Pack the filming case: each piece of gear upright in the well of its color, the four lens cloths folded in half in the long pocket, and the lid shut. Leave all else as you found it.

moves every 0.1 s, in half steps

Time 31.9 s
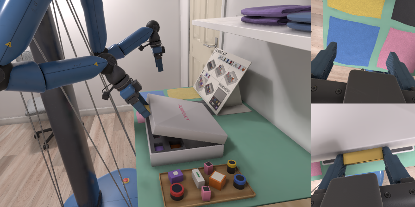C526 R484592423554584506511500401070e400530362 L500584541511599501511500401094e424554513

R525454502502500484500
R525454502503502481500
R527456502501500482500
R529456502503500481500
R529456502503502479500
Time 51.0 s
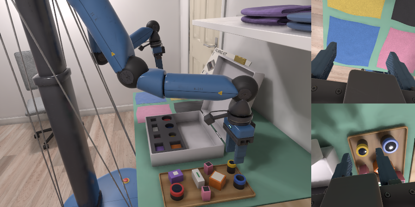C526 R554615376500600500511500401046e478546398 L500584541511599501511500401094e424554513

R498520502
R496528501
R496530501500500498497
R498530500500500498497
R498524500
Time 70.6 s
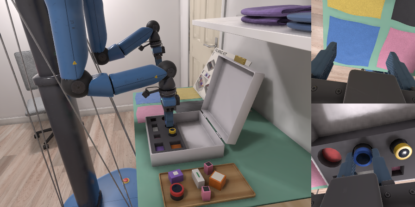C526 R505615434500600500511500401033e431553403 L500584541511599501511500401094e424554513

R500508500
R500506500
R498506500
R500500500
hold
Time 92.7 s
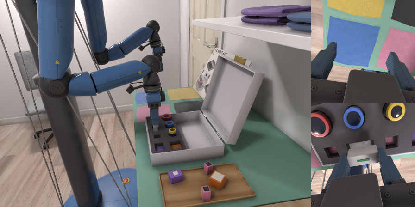C526 R490609431500600500512500401053e418550396 L500584541511599501511500401094e424554513

R499504506
hold
R500500500
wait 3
R500502500
R500504500500502500500
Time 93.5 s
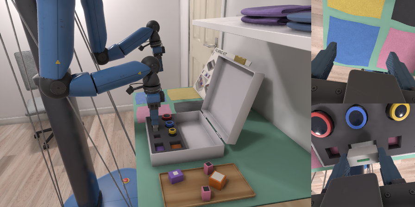C526 R490610432500600500512500401053e419550396 L500584541511599501511500401094e424554513

R500504500
R500506500
R500508500
R500508500
R500510500
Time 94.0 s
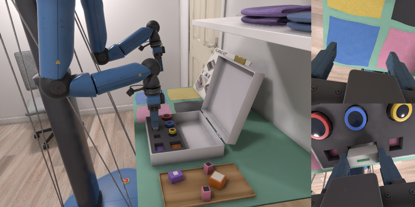C526 R490612432500600500511500401053e419550396 L500584541511599501511500401094e424554513

R500510500
R500510500
R500510500
R498510500
R498510500
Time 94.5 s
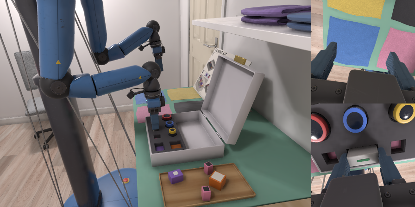C526 R490614432500600500511500401053e419550396 L500584541511599501511500401094e424554513

R500510498
R500510500
R500508500
R500506500
R500500500
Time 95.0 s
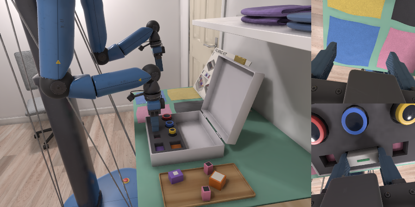C526 R490617432500600500511500401053e419550396 L500584541511599501511500401094e424553513

hold
hold
hold
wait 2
R500500500500502500511
hold
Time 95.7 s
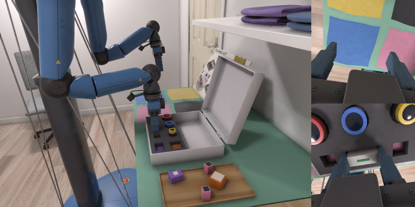C526 R490617432500600500510500401053e419550396 L500584541511599501511500401094e424554513

R500500500500500500500
hold
hold
hold
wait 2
R500492498
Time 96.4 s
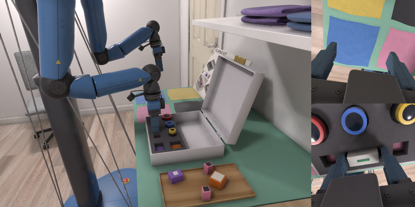C526 R490617432500600500511500401064e419550396 L500584541511599501511500401094e424554513

R500484498
R500474498
R503468493
R511468476
R518470459500502500500
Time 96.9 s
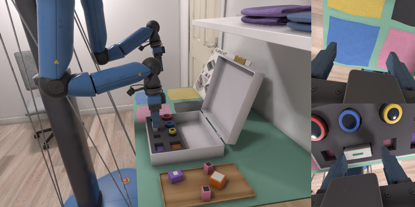C526 R492609428500600500510500401064e418550397 L500584541511599501511500401094e424554513

R526478444
R532486430500502500496
R537494422500504500500
R538498415498504500500
R540500413498504498496
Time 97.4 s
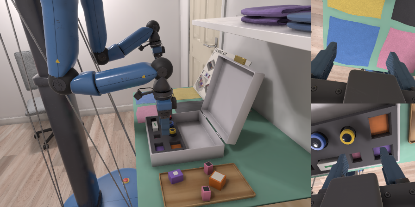C526 R501607408500600501507501400056e420551407 L500584541511599501511500401094e424554513

R541500413498504498500
R541500413498504500496
R541502413
R539504411498504500496
R537504411498506500500
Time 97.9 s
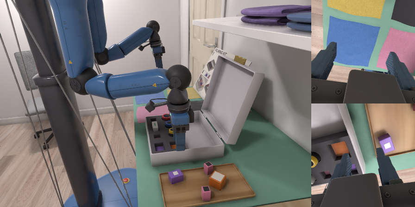C526 R512607384500600501503501400048e435553410 L500584541511599501511500401094e424554513

R537506411498506500496
R538508413
R536510418498504498496
R533514424498506498500
R527522435498504500496
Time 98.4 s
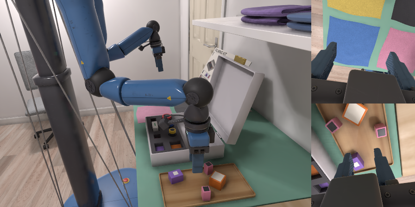C526 R521610361500600501499501400036e451553402 L500584541511599501511500401094e424554513

R523526448
R518522461
R514518470
R509512478
R506508485
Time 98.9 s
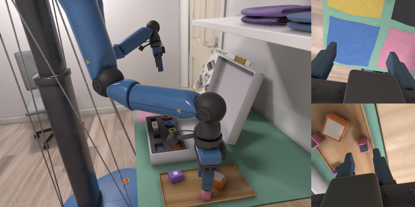C526 R525616352500600500499500400036e458551396 L500584541511599501511500401094e424554513

R503504493
hold
hold
hold
hold
R500506500
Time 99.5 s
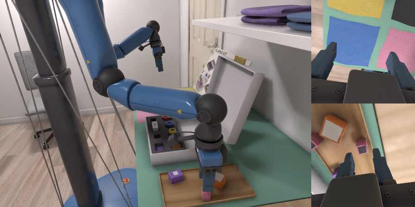C526 R525616352500600500499500400036e459551396 L500584541511599501511500401094e424554513

R500512502
R502518502500496500500
R502524502
R502528502
R500528502500498500500
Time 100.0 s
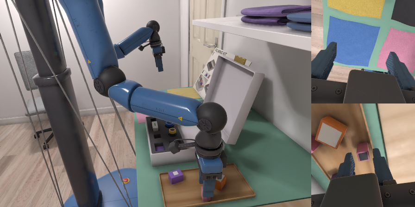C526 R526623352500600500501500400036e460551396 L500584541511599501511500401094e424554513

R500522500
R500514500
hold
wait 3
R500500500500500500496
hold
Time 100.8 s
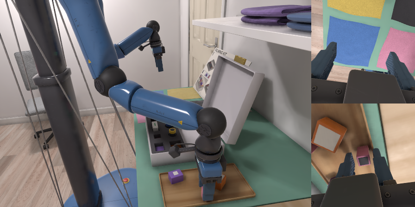C526 R526625352500600500501500400036e460551395 L500584541511599501511500401094e424554513

hold
hold
R498500500500500500496
hold
R500498500500500500496
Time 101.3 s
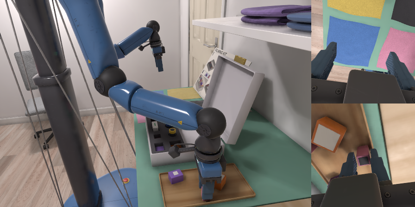C526 R526626352500600500501500400024e460551395 L500584541511599501511500401094e424554513

hold
R500500500500500500496
hold
R500500500500500500496
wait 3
R500494500
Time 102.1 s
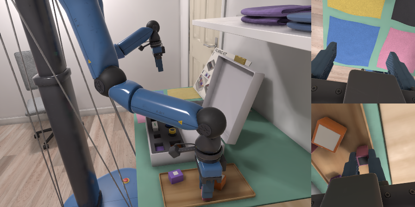C526 R526625352500600500501500400021e460551395 L500584541511599501511500401094e424554513

R500488500
R500482500
R500476500
R500470500
R498464500
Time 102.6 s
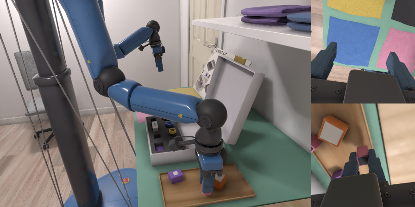C526 R526619352500600500501500400021e459551396 L500584541511599501511500401094e424554513

R497456507
R494450515
R488452530
R481456545500498500500
R475464560
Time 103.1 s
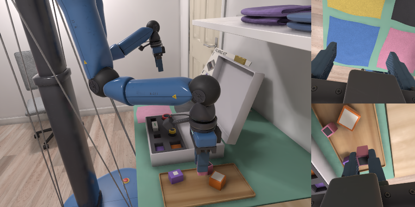C526 R523607359500600500502500400021e454552400 L500584541510599501511500401094e424554513

R472472569500498500500
R469484573
R465494576502496500500
R463498576
R461500579502496500500
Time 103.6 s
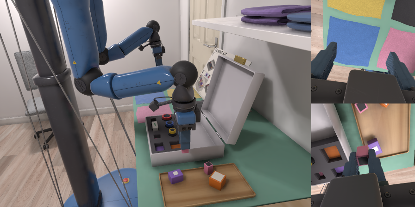C526 R513603381501600499505499400021e440554408 L500584541510599501511500401094e424554513

R463500578
R465498578500498502500
R469500577500498502500
R471502579502498500500
R474502581502498500500
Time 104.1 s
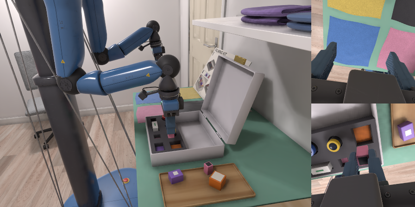C526 R504603403500600499507499400021e426552409 L500584541510599501511500401094e424554513

R474502583502498500500
R474502583502498500500
R474502581502498500500
R476500581
R477500578502498500500
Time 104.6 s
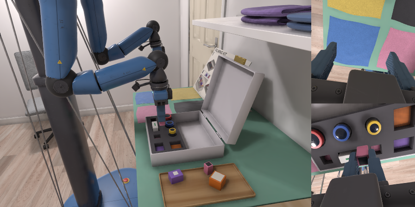C526 R497603425501600499509499400021e421551401 L500584541511599501511500401094e424554513

R477502574
R478502570
R481504564502498502500
R484506555
R486510545
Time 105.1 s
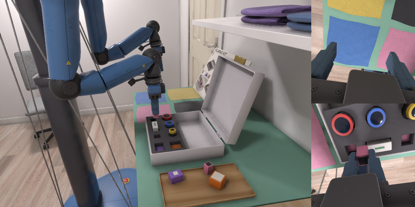C526 R491604443500600500510500401021e426552397 L500584541511599501511500401094e424554513

R489514536
R492516526500500500500
R493514519
R494510515
R496508511
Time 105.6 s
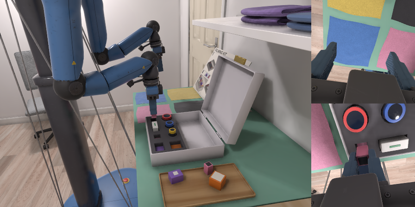C526 R489608449500600500510500401021e429552396 L500584541511599501511500401094e424554513

R499504506
hold
R500500500
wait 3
R498502498
R498504498500498500500
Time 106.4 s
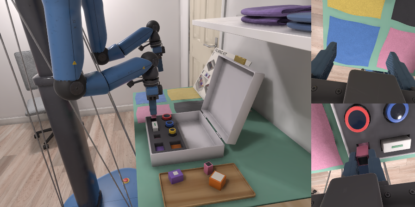C526 R489609449500600500510500401021e429552396 L500584541511599501511500401094e424554513

R498504500
R498506500
R498508498
R498508498
R500508498
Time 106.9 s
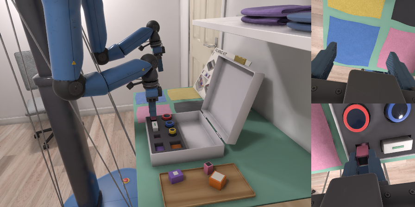C526 R488611449500600500511500401021e428552396 L500584541511599501511500401094e424554513

R500510500
R500512500
R500510500
R500510500
R500510500
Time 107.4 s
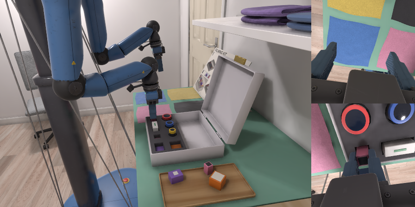C526 R488614449500600500511500401021e428552396 L500584541511599501511500401094e424553513

R500510500
R500510500
R500508500
R500506500
R500500500
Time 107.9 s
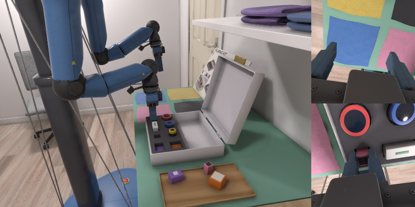C526 R488616449500600500511500401021e428552396 L500584541511599501511500401094e424553513

hold
hold
hold
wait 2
R500500500500500500512
hold
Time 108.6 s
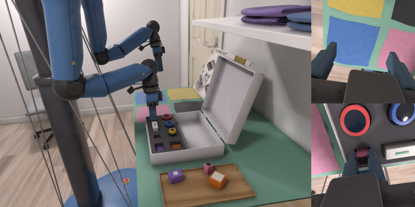C526 R488616449500600500511500401021e428552396 L500584541511599501511500401094e424554513

hold
hold
hold
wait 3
R500492500
R500484500
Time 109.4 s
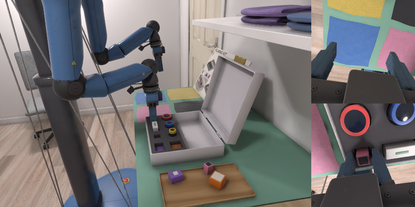C526 R488615449500600500511500401033e428552396 L500584541511599501511500401094e424554513

R500478498
R501474496
R510472484500504500500
R518474471500506500500
R526480456500510500500
